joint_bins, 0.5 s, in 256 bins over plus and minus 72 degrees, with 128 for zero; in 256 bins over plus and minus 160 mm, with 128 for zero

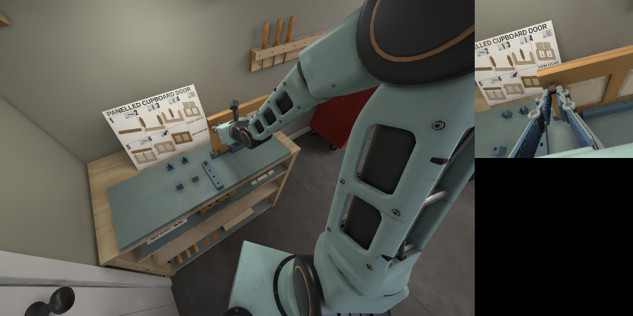R joints -14 19 21 132 -17 -26 2, 474 363 1059, 56 62 -56, 75 -67 1, 13. Torso joints 395. Base. Camera -7 154 1524, 60 16 -79, 26 -97 0

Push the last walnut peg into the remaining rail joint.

129 127 128 129 127 128 129 52 128 128 128 128
